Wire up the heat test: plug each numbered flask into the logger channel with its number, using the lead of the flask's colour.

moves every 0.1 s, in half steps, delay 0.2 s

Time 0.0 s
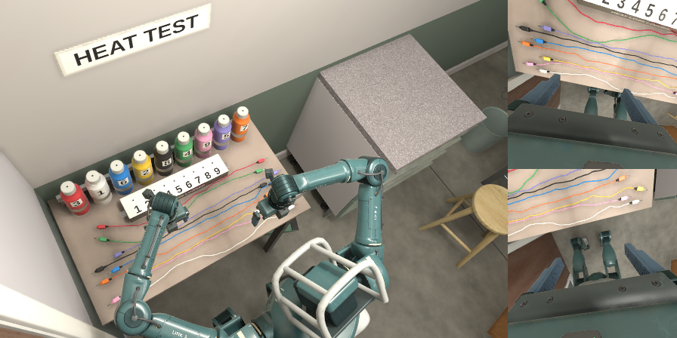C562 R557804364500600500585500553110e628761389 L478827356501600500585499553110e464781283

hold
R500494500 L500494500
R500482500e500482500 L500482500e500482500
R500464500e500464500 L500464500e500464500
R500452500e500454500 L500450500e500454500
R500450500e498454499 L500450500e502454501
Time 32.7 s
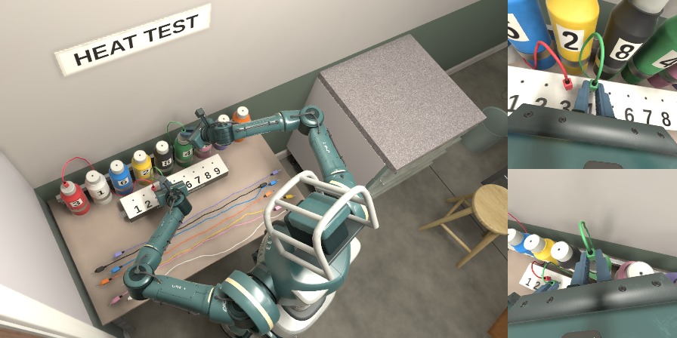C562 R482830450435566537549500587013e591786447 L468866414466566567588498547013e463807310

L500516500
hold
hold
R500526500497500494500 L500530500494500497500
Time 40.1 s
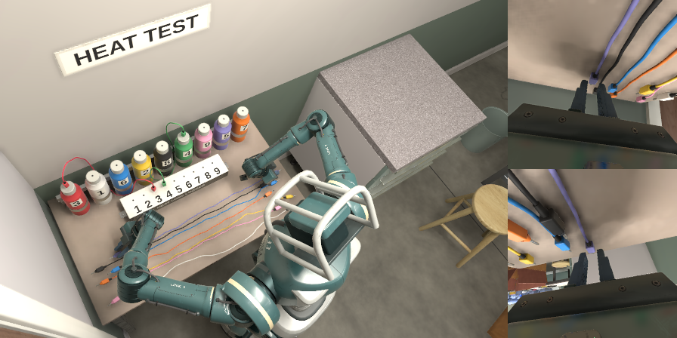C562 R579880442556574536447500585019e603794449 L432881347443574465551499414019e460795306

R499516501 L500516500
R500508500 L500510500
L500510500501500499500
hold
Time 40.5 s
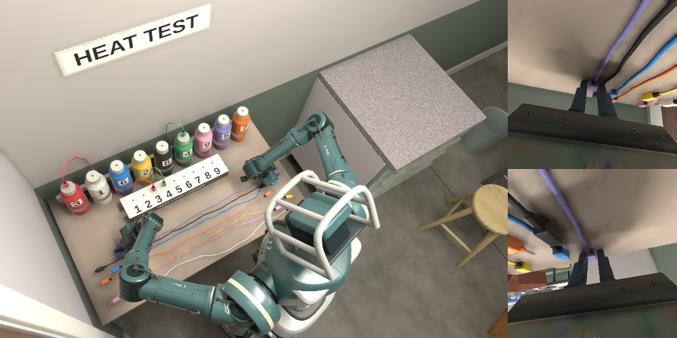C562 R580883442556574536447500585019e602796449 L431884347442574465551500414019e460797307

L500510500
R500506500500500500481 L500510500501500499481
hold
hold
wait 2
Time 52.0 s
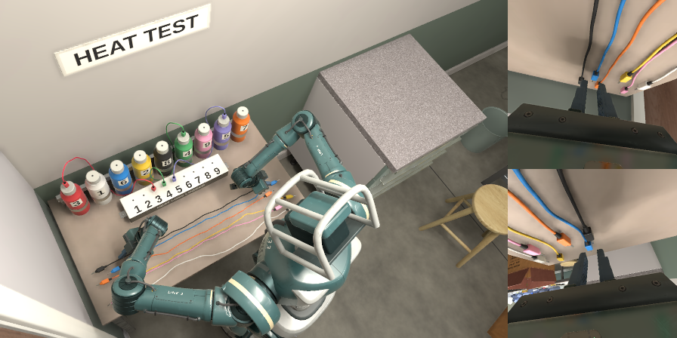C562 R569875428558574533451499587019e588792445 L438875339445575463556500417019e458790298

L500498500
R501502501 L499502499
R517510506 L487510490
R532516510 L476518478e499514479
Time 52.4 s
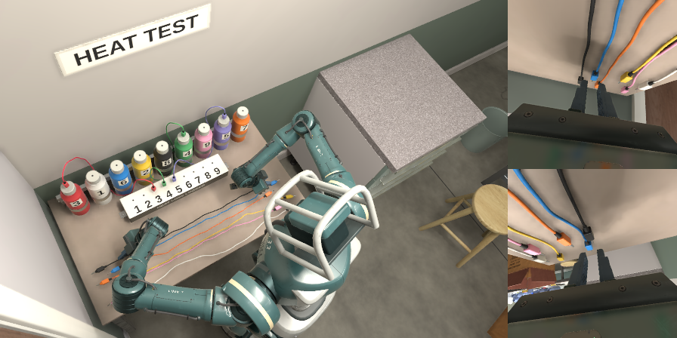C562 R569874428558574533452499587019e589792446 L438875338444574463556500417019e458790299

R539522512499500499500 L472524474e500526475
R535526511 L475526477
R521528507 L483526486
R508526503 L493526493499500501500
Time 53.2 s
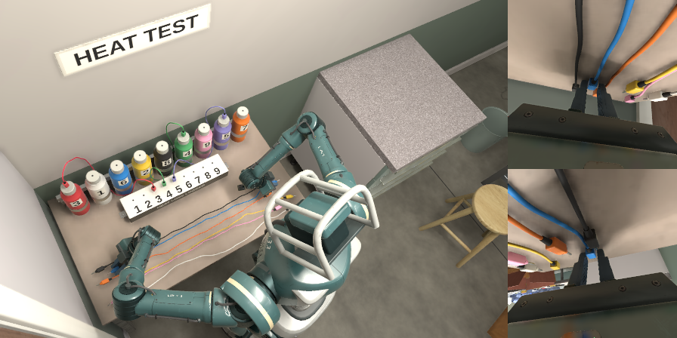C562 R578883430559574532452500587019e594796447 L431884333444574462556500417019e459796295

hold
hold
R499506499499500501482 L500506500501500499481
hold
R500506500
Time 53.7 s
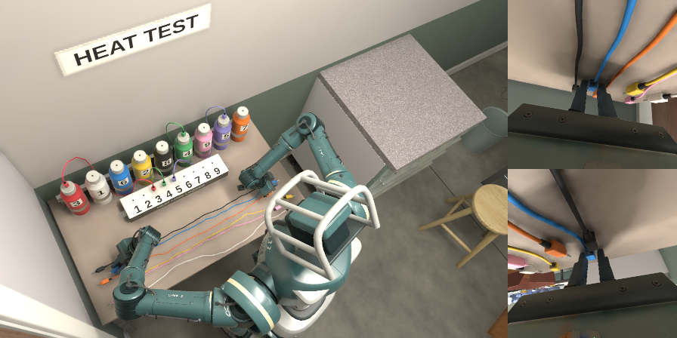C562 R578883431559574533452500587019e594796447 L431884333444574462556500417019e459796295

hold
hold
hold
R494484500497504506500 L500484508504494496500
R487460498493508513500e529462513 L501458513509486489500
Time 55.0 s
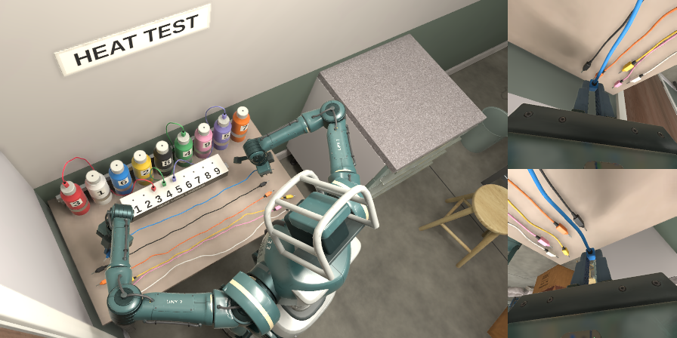C562 R566857433539592511474500597013e611780450 L428857342478591466584500446013e458785291

R444440526497526531500 L471438545530460491500
R443444524498526530500 L471442545530460493500
R440446524499524531500e510482496 L471444548531460495500e501482516
R439450526502524531500e509484497 L469446549531460498500
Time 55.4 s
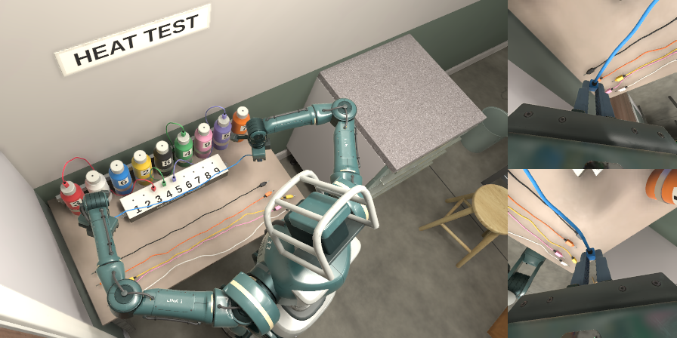C562 R555843438519598501493500600013e617776450 L422842351495598482597500475013e458782294

R437454527504524533500e503486497 L471448550533460499500
R435458524504524533500 L471450553534462503500
R429460524505524534500 L472454555534462506500
R426464521508522534500 L475456558535462508500
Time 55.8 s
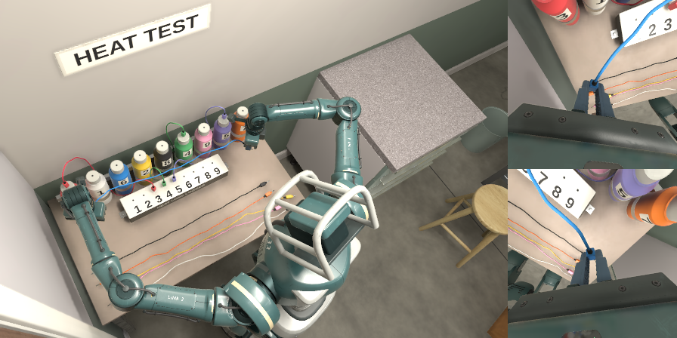C562 R541832443496600501512500599013e619772449 L416831362500600504600500505013e458778298

R423472518509522536500 L479460559535464511500
R419478514512522536500 L485464562535466513500
R411486506513520537500 L495468566535466516500
R405494494515520538500 L506474569535466519500e499498484
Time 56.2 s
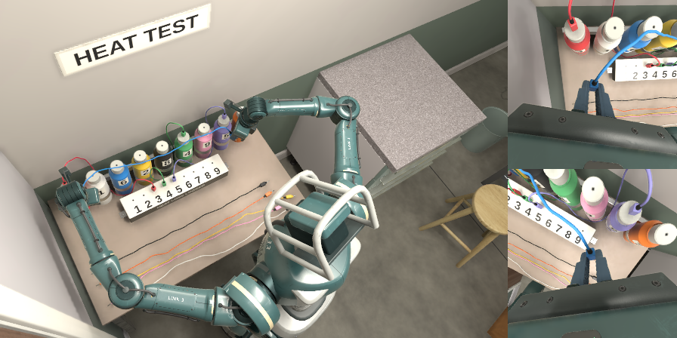C562 R526824448472596508528500596013e616772449 L411821374490596528595500532013e459777297

R403510471516518537500 L528480573535470522500e500494480
R403524449518516536500 L550486574535474522500
R416540425516514531500e422526492 L564496566531480520500
R438556410514510526500e420534486 L567508558524486516500
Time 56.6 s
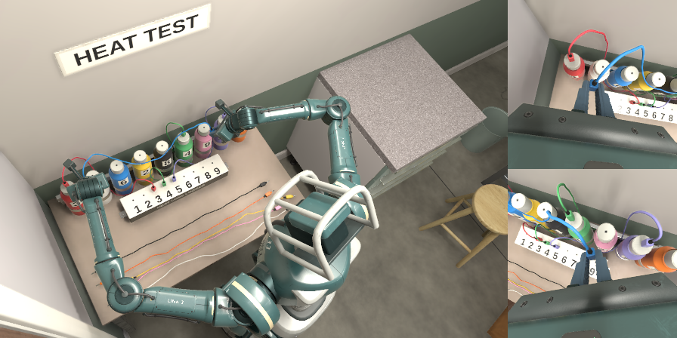C562 R506823447450583524542500591013e607773449 L412815389469583546584501554013e458777294

R463576405510504519500 L561520546517490512500
R486590411505502511500 L552530536510494507500
R497604431503502506500e452568482 L536536529506498503500e501510513
R499612453503500503500e462570481 L522540526e501514524
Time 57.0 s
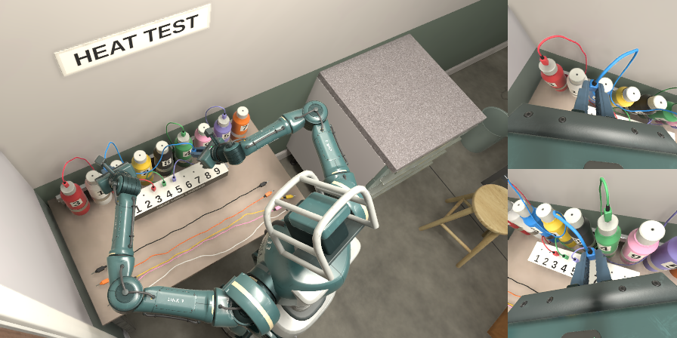C562 R492835429437570535549500587013e591781446 L426816401454569555577501564013e458778296

R483596491e476560484 L501536535
R470574521e480542486 L486530546
R465544536e485518490 L479518545
R470518532500500500500 L481510535
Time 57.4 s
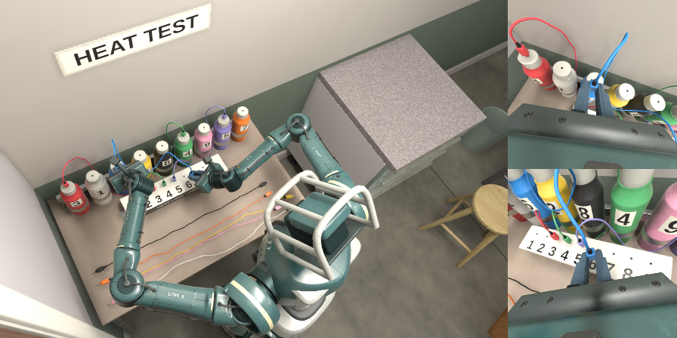C562 R490856419435567537549500587013e582795443 L431824408452567557577500564013e459781302

R483504519 L488502520501500501500
R494500508
hold
hold
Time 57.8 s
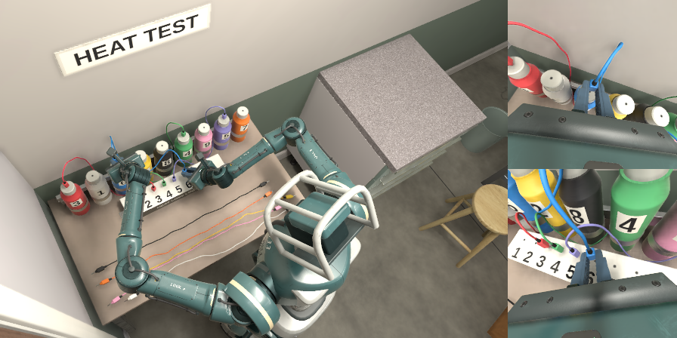C562 R484862425435567537550500587013e580797441 L428827416452567557577500564013e460783310

R500510500 L500508500501500499500
R499520499 L500516500503500497500
R499522499 L500518500
R499516499 L500516500
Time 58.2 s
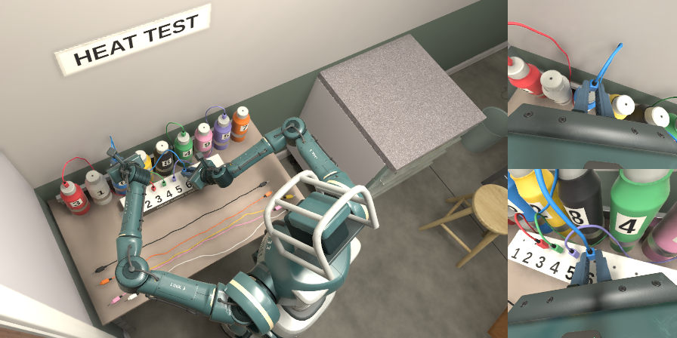C562 R484863425435567537550500587013e580798441 L428827416452567557577500564013e460783309

R501516499 L500516500
R501518499 L500518500
R500514500 L500518500
hold
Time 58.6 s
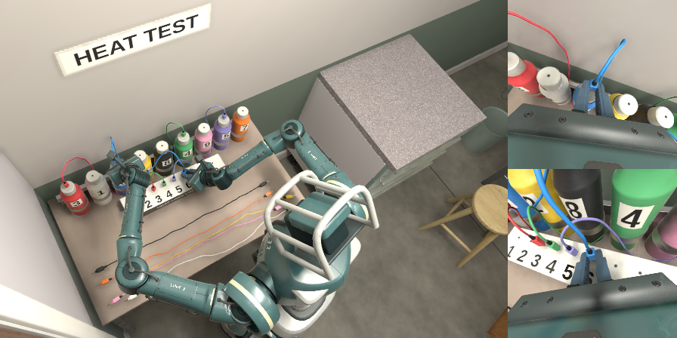C562 R484867425435567537549500587013e579801440 L428831416453566558577498564013e460785309

R501512501
hold
R501512501 L501514499
R501526501496500496500 L500528500496500496500
R500540503494500494500 L500544500493500493500
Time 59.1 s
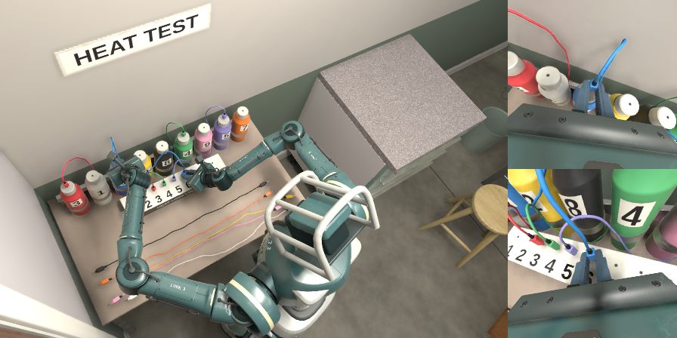C562 R484867425435566537549500587013e580802440 L428831416452566559577498564013e460786309

R499550501496500493500e487514490 L500554500490500493500
R500560503496500490500 L500562500489500491500
R500558503 L500564500
R500558503 L500564500
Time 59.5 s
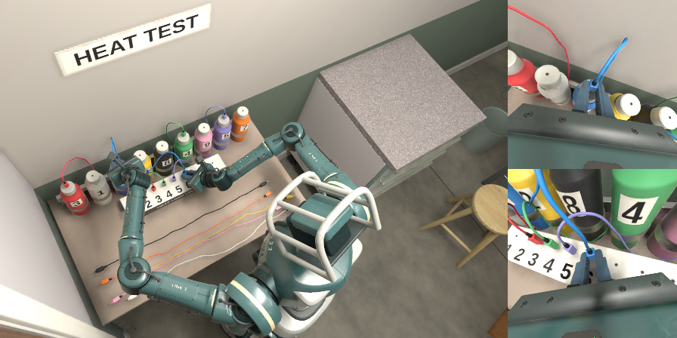C562 R484869425435566537549500587013e579803439 L427833416452566558576498564013e460787310

R500558503493500490500 L500562500
R500554503 L500554500
R500530503494500494500 L500530500493500493500e500496506
R501506501497500497500 L501506499496500496500e497486497
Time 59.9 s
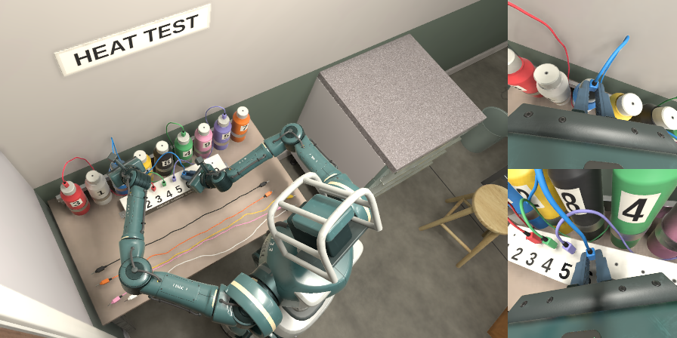C562 R484870425435566537549500587013e578803439 L427834416452566558576498564013e461788311

R501498501 L501498499499500499500
R500494500499500499500 L501494499
hold
hold
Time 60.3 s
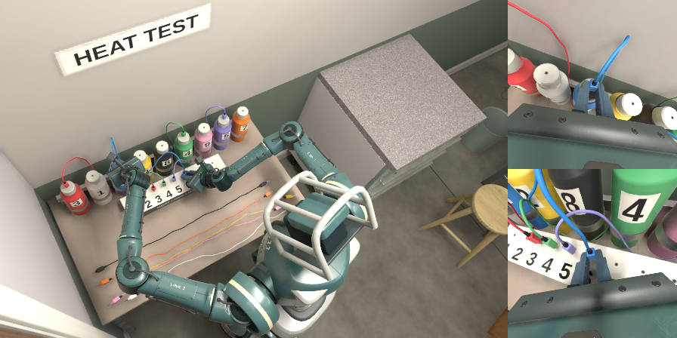C562 R484870425435567536549500587013e579803440 L427834416453567558576498564013e460787310

hold
hold
hold
R501494501501500501510 L501494499501500501510
R501494501501500501506 L501494499501500501506
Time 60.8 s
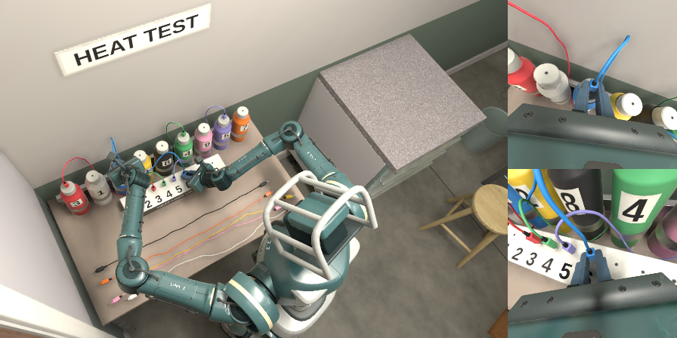C562 R484870425435567536549501587013e579802440 L427834416453567558576498565013e460786310

hold
hold
hold
R501502499
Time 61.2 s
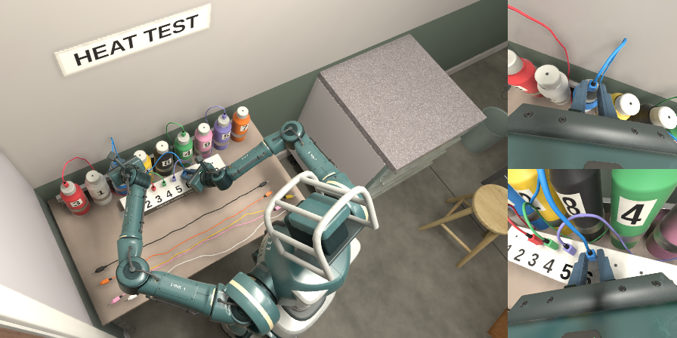C562 R484868425435566536549500587019e580802440 L428833416453566558576498564019e460786310

hold
hold
hold
hold
hold
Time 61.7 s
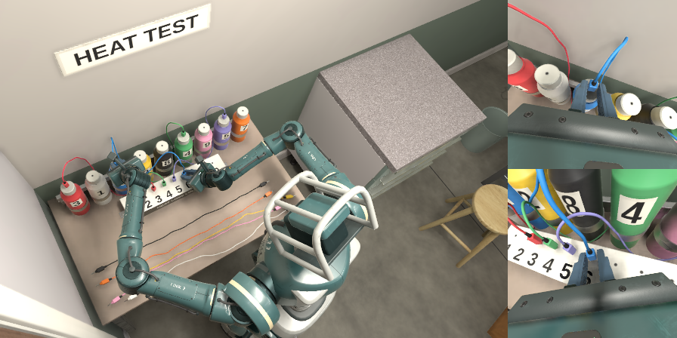C562 R484869425435567536549500587019e580802440 L428833416453566558576498565019e460786310

hold
L500502500
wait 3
R514484492499502499500 L513486485496500499500
R529466484497502494500e510468510 L526470464490504498500
R546438475495502489500 L537458434486514494500
R558416474492500483500 L543462412482526487500
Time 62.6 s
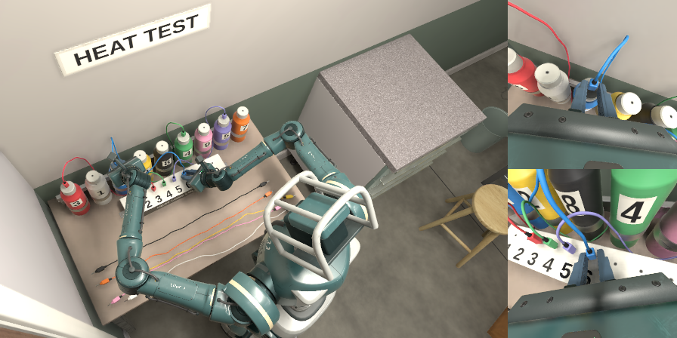C562 R485868425435567537550501587019e580801441 L428833415453567557576499565019e460786309

R564408474485498473500 L536478404478536485500
R564410480481496466500e531414515 L526494414476542487500e497492450
R562426487478494460500 L514508425478546488500e501498443
R560446493477494459500 L507514435479548490500
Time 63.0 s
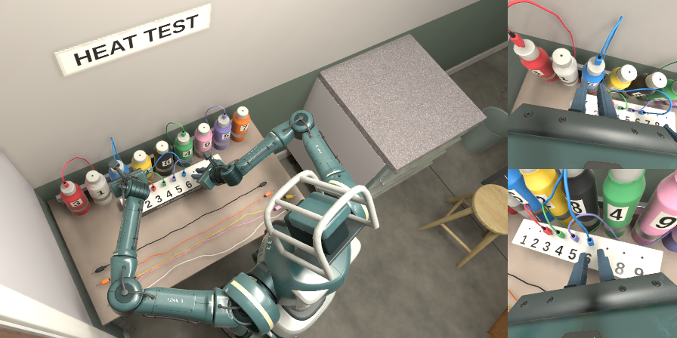C562 R497852420445577532550500587019e586788445 L436825398467577555586501551019e458780293

R555468497477492459500 L498520441480548494500
R555484500478488457500 L495524446482550495500
R555496502480484459500 L494526450482550498500
R554506501481484460500 L492528452480548500500
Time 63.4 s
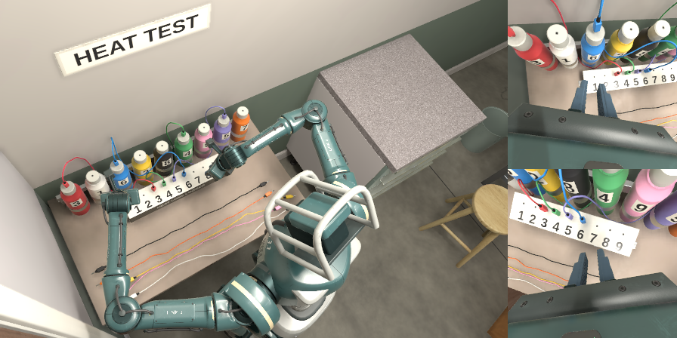C562 R510840418468593516546500589019e591776446 L438827383490586549598501519019e458780283

R554518504485482459500 L489530455480548502500
R554524504485478459500 L488534456479548504500
R552530505488474462500 L487538457479546507500
R554534507492470463500 L487540457477546508500e498500518
